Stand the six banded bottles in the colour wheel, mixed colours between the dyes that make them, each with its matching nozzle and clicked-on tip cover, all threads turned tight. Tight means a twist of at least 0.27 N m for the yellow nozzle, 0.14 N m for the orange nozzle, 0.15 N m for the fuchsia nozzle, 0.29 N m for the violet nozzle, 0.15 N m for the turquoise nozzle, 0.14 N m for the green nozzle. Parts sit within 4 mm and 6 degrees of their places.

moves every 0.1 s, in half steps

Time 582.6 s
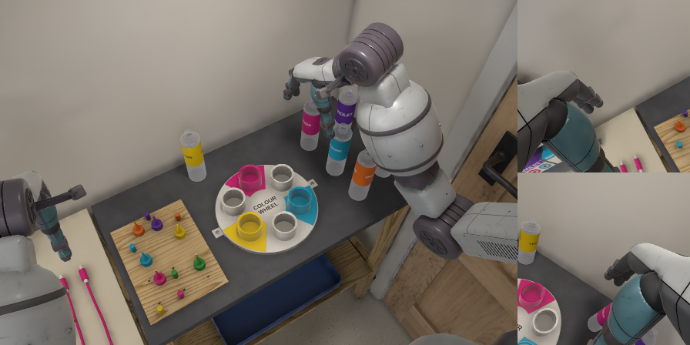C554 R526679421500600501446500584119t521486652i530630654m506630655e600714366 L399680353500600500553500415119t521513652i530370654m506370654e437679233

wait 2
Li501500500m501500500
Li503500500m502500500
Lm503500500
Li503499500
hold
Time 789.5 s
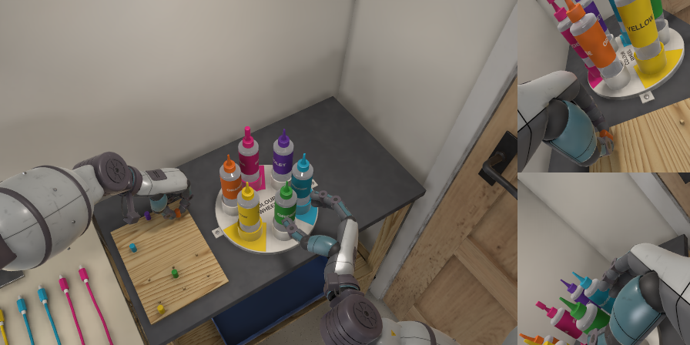C554 R520700367435521573574500567063t521516653i534599654m509599654e630732264 L446727390500600499423499436000t521455653i524427654m508446580e393620282

L504408502m500499498e490454481
L510390503e491448479
L518380505e494446481
L525384509e499452490
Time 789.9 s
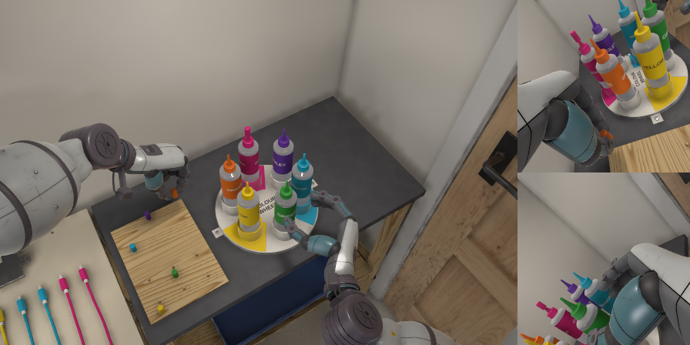C554 R520700367435520573574500567063t521516653i534599654m509599654e630732264 L448704390500600500423500436000t521455653i524427654m509445579e391610278

L538394514e506454506
L553404520e510456515
L565408527e516452525
L576426528e523458538
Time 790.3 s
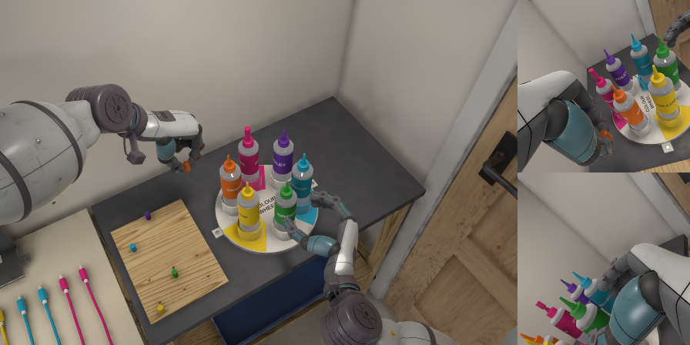C554 R520701367435521573575500567063t521516653i534599654m509599654e630732264 L459685394500600499423499436000t521455653i524427654m509445579e393601280

L580442528e528460545
L581456526e530466546
L568480517e524478539
L551488512501502498500e516488525
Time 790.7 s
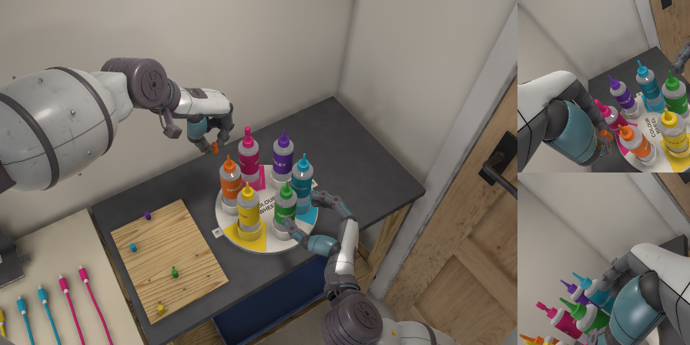C554 R521700367435521573575500567063t521516653i534599654m509599654e630732264 L474677399499600499423499436000t521455653i524427654m509445579e398594289

L528496504e510492515
L511496501e503498504
Le500500500
hold
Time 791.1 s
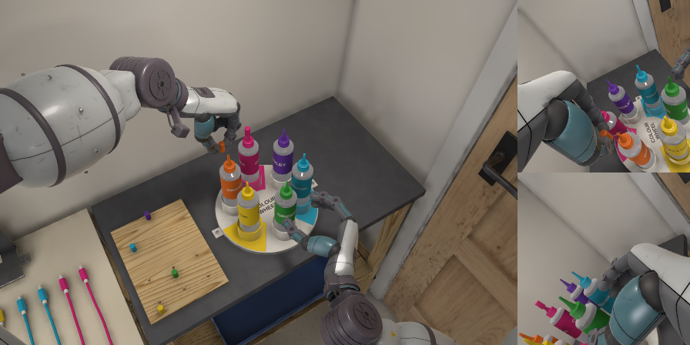C554 R520700367435521573575500567063t521516653i534599654m509599654e630732264 L476678399500600499423500437000t521455653i524427654m509445579e400593291

hold
hold
hold
L506504497
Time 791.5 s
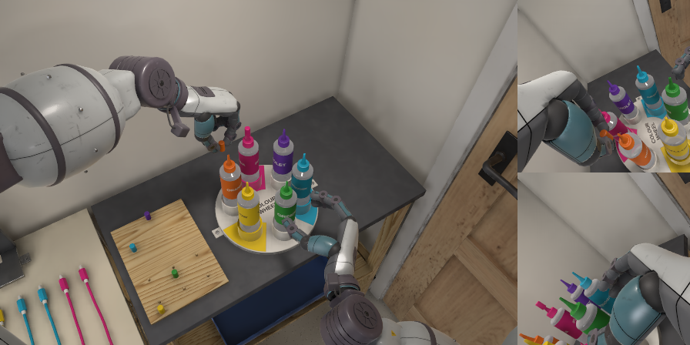C554 R520700367435521573575500567063t521516653i534599654m509599654e630732264 L476677399500600499423500437000t521455653i524427654m509445579e400593291

L514508492
L516512491
L514514492t502490497i501510497m500499499
L509516496
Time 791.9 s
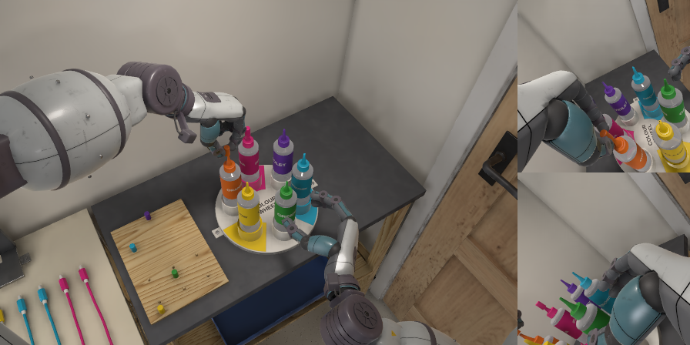C554 R520700367435521573575500567063t521516653i534599654m509599654e630732264 L479680397500600499423500437000t521455653i524427654m509444579e400593291

L503518499
L500518500
L500516500t501492498i501507498
L501510498t500497499i500503499
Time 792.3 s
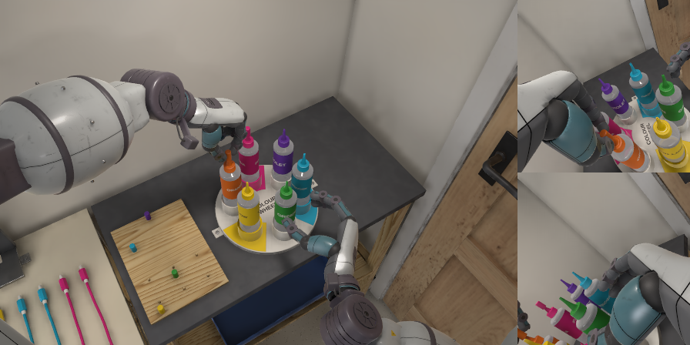C554 R520700367435521573575500567063t521516653i534599654m509599654e630732264 L479683398500600499423500437000t522455653i524426654m509444578e400595292

L500504500t500501500i500499500
hold
Lt500501500i500499500
Lt500501500
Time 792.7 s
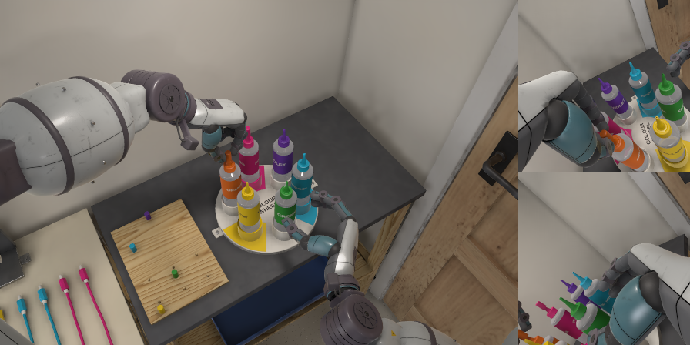C554 R520700367435521573575500567063t521516653i534599654m509599654e630732264 L479683397500600499423500437002t521457653i524425654m509444578e400595292

Lt500502500i499498500
Li500498500
Lt501502500m500500502
Lt500503500i500499500m500501506
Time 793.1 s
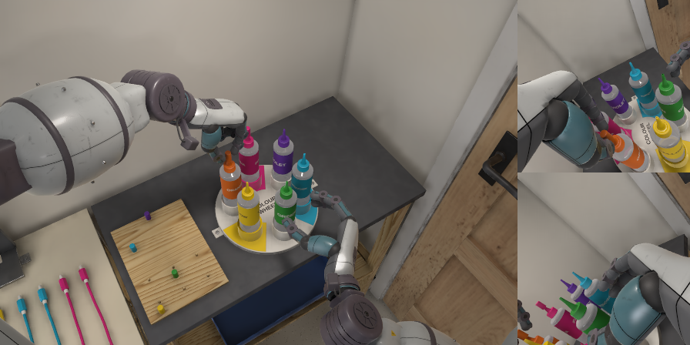C554 R520700367435521573575500567063t521516653i534599654m509599654e630732264 L479683397500600499423500437005t522459653i524423654m509444579e400595292

Lt500503500m500501505
Lm500501508
L500498500m500499506
L500488500t500501500i500499500m500499505
